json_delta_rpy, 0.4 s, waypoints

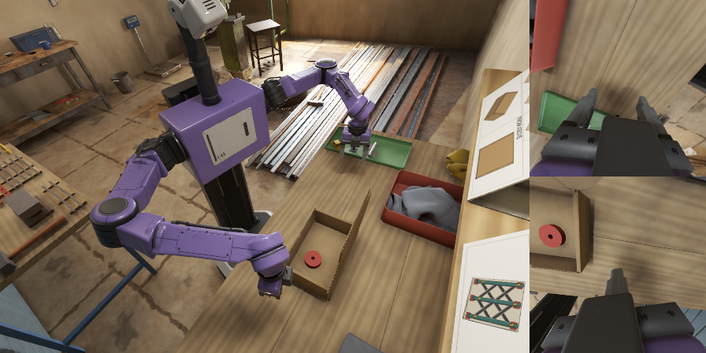R 565 -199 137, 0 0 -100, 60 -80 0, 0. L 385 369 130, 1 -1 -100, -84 -55 0, 72. Base. Camera 791 -317 815, -60 38 -71, 63 76 -13

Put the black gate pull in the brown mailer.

{"right": {"position": {"x": 0.0, "y": -0.3, "z": 0.0}}, "left": {"position": {"x": -70.5, "y": 152.1, "z": -11.3}, "rotation": {"roll": 0.6, "pitch": 0.4, "yaw": -14.8}, "grip": 0.80}}
